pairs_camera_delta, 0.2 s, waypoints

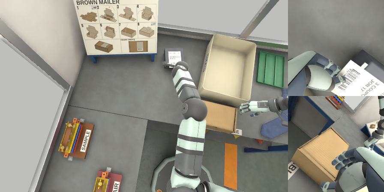R 533 93 894, -6 45 89, -97 -25 6, 40, tips 13 13 104, 18 65 105, 3 66 105, -11 66 102. L 196 -178 1046, 9 -66 75, -10 -75 -65, 0, tips 13 -34 104, 17 -43 104, 4 -44 106, -11 -38 103. Base. Camera 1827, 0 -33 -94

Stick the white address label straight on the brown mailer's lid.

R: position x=+0 y=+0 z=+0 grip=+1 thumb thumb_x=+0 thumb_y=+0 thumb_z=+0 index index_x=+0 index_y=+0 index_z=+0 middle middle_x=+0 middle_y=+0 middle_z=+0 ring ring_x=+0 ring_y=+0 ring_z=+0 | L: position x=+0 y=-1 z=-3 rotation rx=-0.1 ry=+0.0 rz=+0.0 thumb thumb_x=+2 thumb_y=-13 thumb_z=-5 index index_x=-1 index_y=+6 index_z=-2 middle middle_x=+0 middle_y=+7 middle_z=-4 ring ring_x=+0 ring_y=+0 ring_z=+0 | base forward=+0 left=+0 turn_left=+0.0
